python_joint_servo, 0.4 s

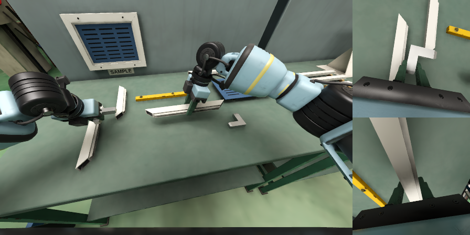R joints 118 21 -78 79 -85 89 138, 571 -48 72, -5 26 -96, -98 -18 1, 38. L joints 98 61 -59 126 -121 94 67, 518 303 72, 49 9 -87, 18 -98 0, 23. Torso joints 351. Base. Head 0 47. Camera 213 0 401, 68 0 -73, 0 -100 0
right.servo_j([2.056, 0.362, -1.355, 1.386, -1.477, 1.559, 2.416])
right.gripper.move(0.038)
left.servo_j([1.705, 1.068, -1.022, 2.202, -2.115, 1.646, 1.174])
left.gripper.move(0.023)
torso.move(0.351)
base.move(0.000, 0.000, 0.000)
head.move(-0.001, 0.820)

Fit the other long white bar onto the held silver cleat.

right.servo_j([2.074, 0.220, -1.363, 1.167, -1.493, 1.552, 2.339])
right.gripper.move(0.028)
left.servo_j([1.705, 1.068, -1.021, 2.205, -2.115, 1.646, 1.176])
left.gripper.move(0.013)
